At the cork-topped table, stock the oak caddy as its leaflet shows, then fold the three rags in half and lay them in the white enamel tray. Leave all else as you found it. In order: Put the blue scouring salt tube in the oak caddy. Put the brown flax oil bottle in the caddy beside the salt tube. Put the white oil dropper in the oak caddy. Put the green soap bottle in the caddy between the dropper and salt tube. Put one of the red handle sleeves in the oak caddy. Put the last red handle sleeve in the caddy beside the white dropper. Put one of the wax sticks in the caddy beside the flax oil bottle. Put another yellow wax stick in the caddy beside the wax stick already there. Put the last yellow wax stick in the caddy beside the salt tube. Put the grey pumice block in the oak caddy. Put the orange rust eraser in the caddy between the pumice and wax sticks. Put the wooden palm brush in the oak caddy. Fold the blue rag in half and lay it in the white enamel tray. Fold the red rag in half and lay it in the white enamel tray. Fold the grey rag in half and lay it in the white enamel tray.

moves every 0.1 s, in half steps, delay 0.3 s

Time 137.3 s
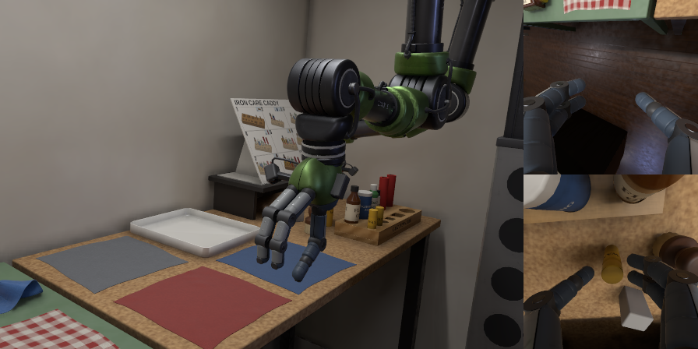C511 R561589604500600500441500420039t500471645i512528647m488528647e622505550 L512557392467586460554552566060t500539645i512462646m488462646e575504469

Rt500505500i500495500m500494500
Rt500505500i500495500m500494500
Rt500505500i500495500m500494500
Rt500505500i500495500m500494500
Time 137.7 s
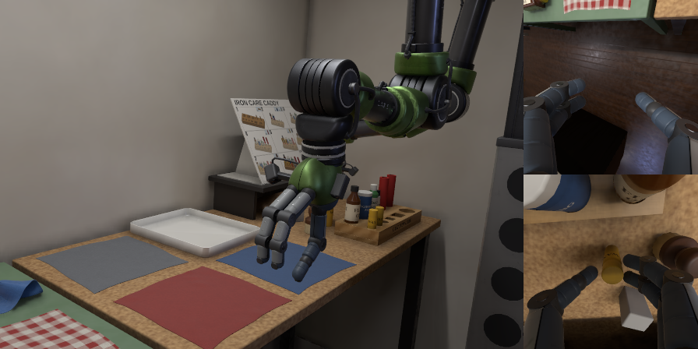C511 R561589604500600500441500420027t500477645i512522647m488520647e622505550 L512557392467586460554552566060t500539645i512462646m488462646e575504469

Rt500499500i500495500m500499500
Rt500503499i500498499m500497499
R501500499t500507497i500496498m500494497
Rt500511496i500494497m500492497
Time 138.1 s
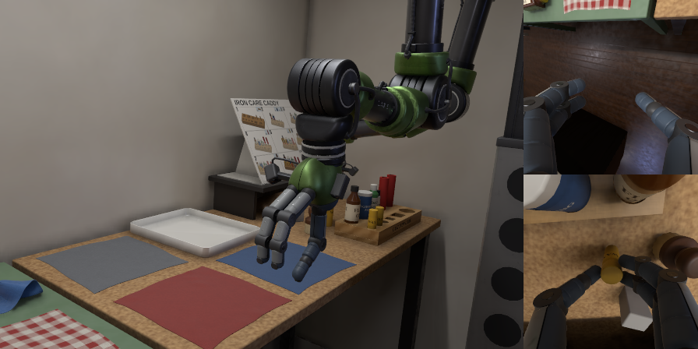C511 R561588604500600500441500420018t500481646i512517647m488516648e622505550 L512557392467586460554552566060t500539645i512462646m488462646e575504469

Rt500508497i500495498m500494498
Rm500494498
Ri500494498
Rt500508498m500493498
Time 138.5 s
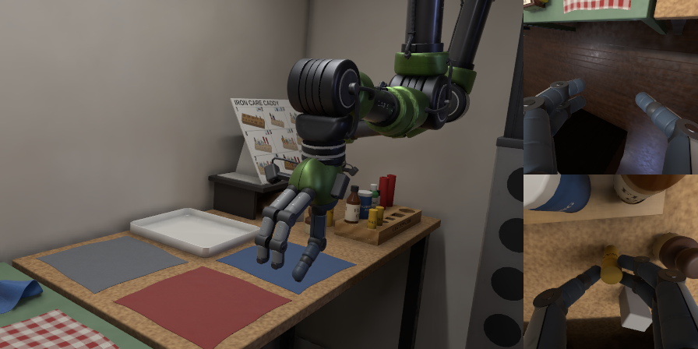C511 R561589604500600500441500420016t500482645i512516646m488515647e622505550 L512557392467586460554552566060t500539645i512462646m488462646e575504469

hold
Rm500493497
Rt500508497
R503496500t500509497i500493498m500492497
R503490500
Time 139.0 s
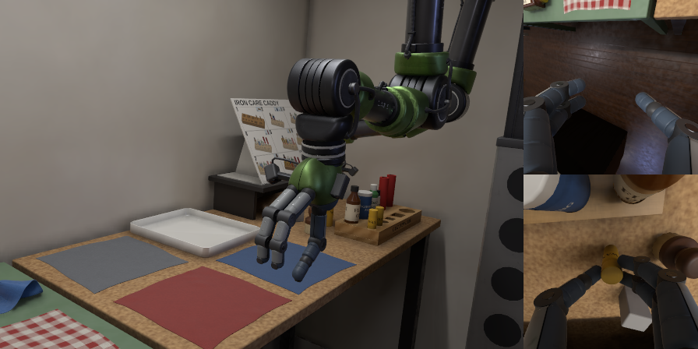C511 R561589604500600500441500420016t500482645i512516646m488515647e622505550 L512557392467586460554552566060t500539645i512462646m488462646e575504469

R503478500
R503464500
R503448503
R506430503i500492497
